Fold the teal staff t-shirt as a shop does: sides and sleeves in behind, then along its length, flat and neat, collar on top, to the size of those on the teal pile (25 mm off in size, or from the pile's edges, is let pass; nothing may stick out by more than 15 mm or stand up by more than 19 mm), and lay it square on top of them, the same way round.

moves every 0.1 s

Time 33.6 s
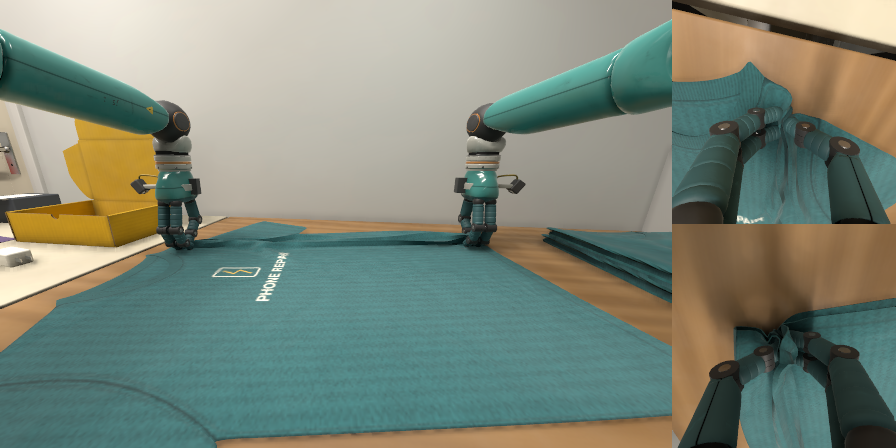C515 R569543371500600497494497400000t500495641i512509645m488509645e577476299 L418541367500600500499500600000t500508642i512491645m488492644e406472294 E500515

Rt500519489i500483492m500483492
hold
Rm500483492
Ri500482492
hold
R501500500 L500500500
R501498500 L500498500501500500500
R501494499501500500500 L500494501
R501489499503500500500m500482492 L500489501502500499500
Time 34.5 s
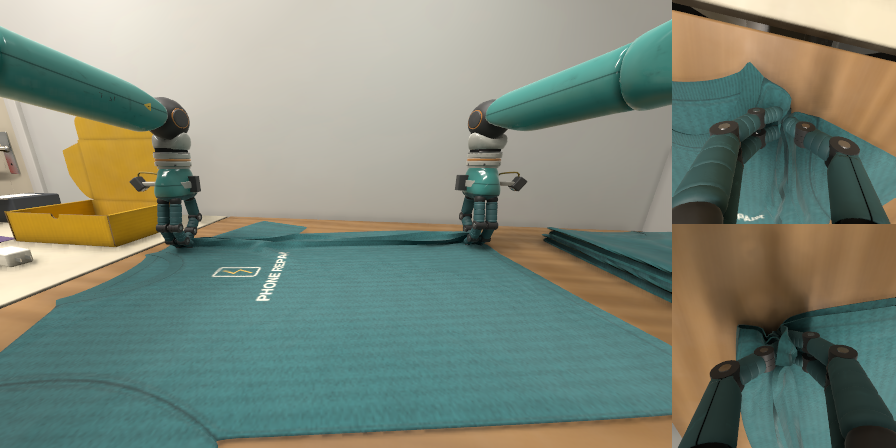C515 R570541370500600498494498400000t500495641i512508645m488508645e579475298 L418539367500600501499499600000t500507642i512491645m488492644e405471294 E500515

R503485498503500499500 L501485501503500499500
R503481497503500499500 L501482500503500499500
R502478497504500500500t500520488 L501479501503500499500
R503477497504500500500i500482491 L501477501503500500500
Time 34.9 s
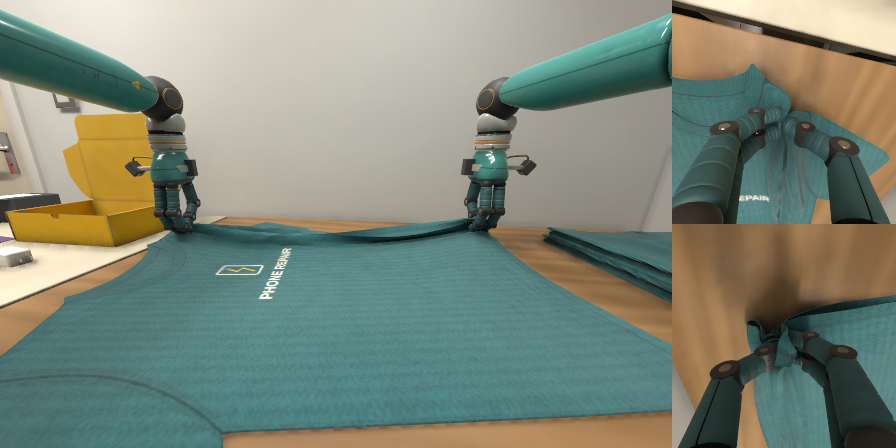C515 R571533370501600504494504400000t500495642i512508645m488508645e588471295 L419531368501600506499494600000t500507642i512491645m488492644e401467292 E500515

R504476496504500500500m500482491e517484492 L501476501504500500500
R503475496504500500500 L501476501504500499500
R503475496504500499500 L501475501504500499500
R503475497505500499500 L501476501503500499500
